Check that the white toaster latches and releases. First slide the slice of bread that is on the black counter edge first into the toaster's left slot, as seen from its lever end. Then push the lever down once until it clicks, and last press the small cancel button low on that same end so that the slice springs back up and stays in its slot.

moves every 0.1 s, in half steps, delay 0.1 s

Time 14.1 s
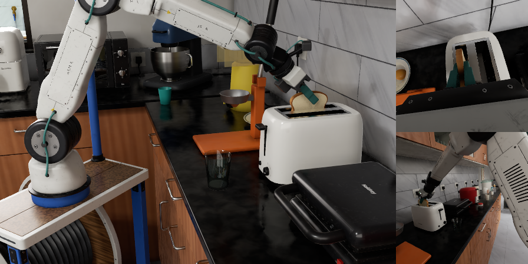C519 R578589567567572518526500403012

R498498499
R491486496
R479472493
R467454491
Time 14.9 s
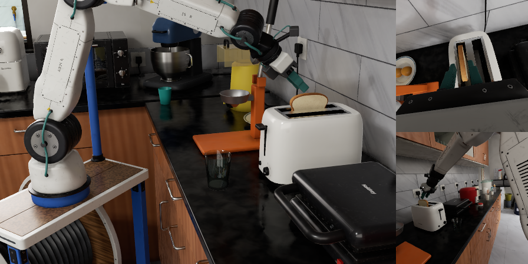C519 R567578564568571518523502403029

R411504463515518500500
R411508463514518502497
R417518465513518501500
R443538476510512502497
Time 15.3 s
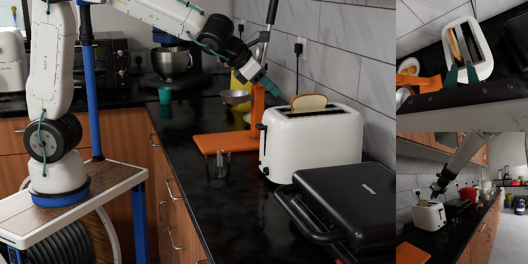C519 R548579556571569516510513401022

R470556488506506502500
R489554495502502501497
R496536498
R500518500
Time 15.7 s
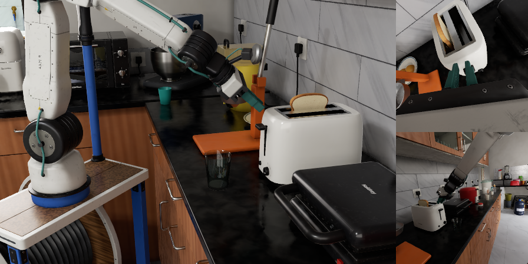C519 R539590552572568515504518402016

R500506500
hold
hold
R500516500500500500484
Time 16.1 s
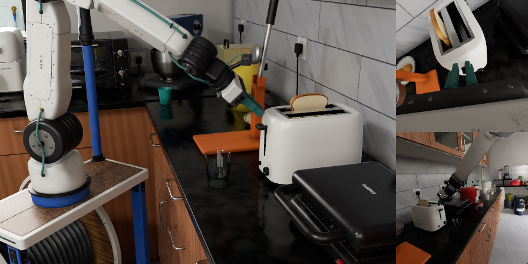C519 R539592552571568515504518402016

R500534500
R500546500
R498550499
R498552499
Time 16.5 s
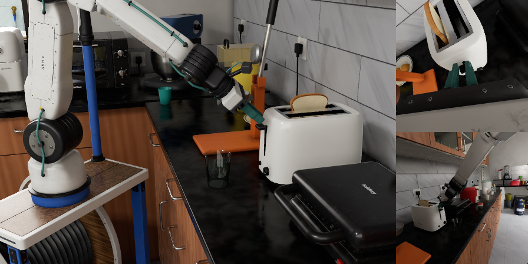C519 R539598552571568515504518402016

R500552500
R499552502
R497552501
R497542501
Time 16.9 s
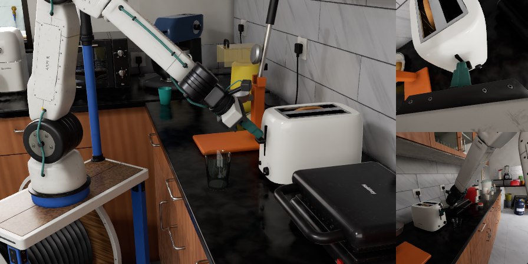C519 R539609552572568515504518402000

R498532499
R500516500
R498504499499500502540
R488490502500500500540
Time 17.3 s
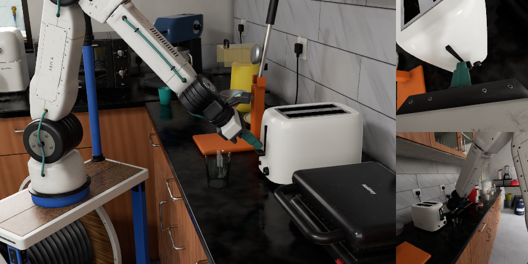C519 R539617552571568515504518402000

R479482509500500500540
R477486534500500500540
R483496560500500500540
R485504576500500500540
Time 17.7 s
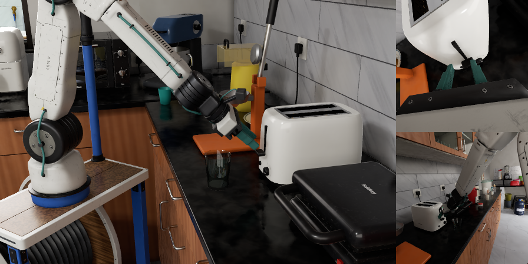C519 R535614555571568515504517402040

R485510576500500500540
R492524560500500500530
R498542540
R504554521
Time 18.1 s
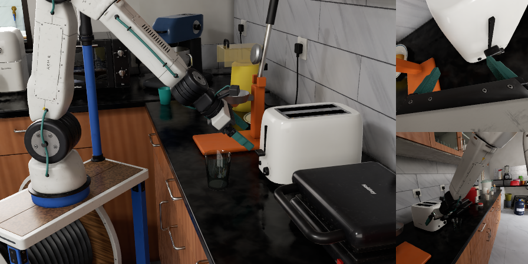C519 R533618572571568515504517402110

R508556508
R507550503
R506536502
R504518502
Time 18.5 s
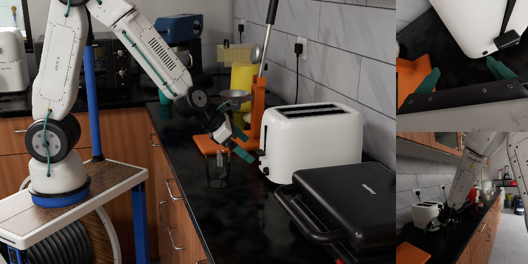C519 R534628574571569515504517402110

hold
hold
R506500500
R512500503
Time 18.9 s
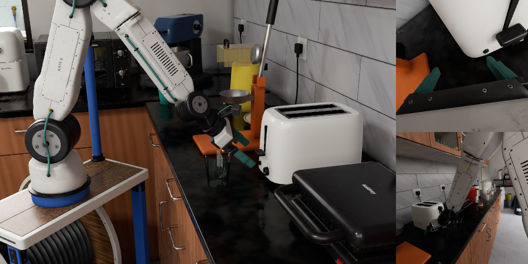C519 R535631574571568515504517402110

R514500504
R512500503
hold
R500496500
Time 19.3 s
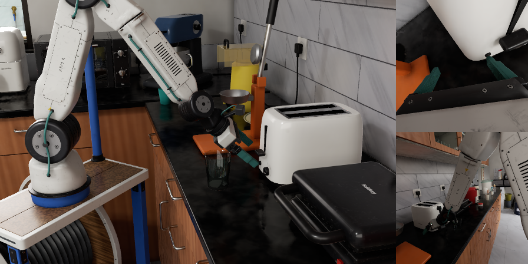C519 R537631574571569515504517402110

R488492497
R478488495
R474472494
R476454494
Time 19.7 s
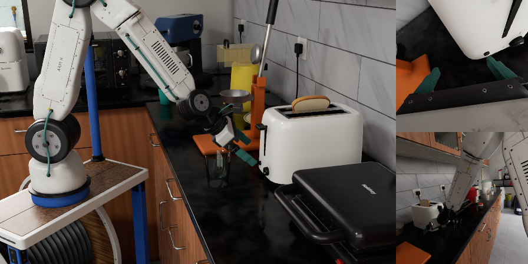C519 R535629574571568515504517402110

R474438494
R472432495
R468428493
R464430492
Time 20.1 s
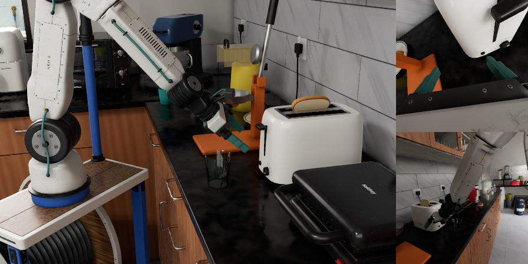C519 R528615572572568515504517402110

R461432490
R463438491
R466448492
R476462496
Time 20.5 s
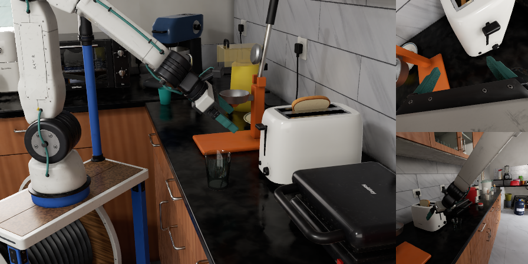C519 R521601571572568515504517402110

R484476498
R494490498
hold
hold
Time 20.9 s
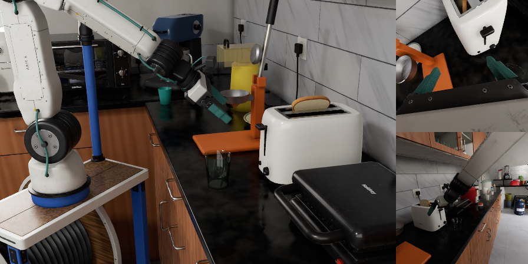C519 R517595570572568515504517402110

hold
hold
hold
hold
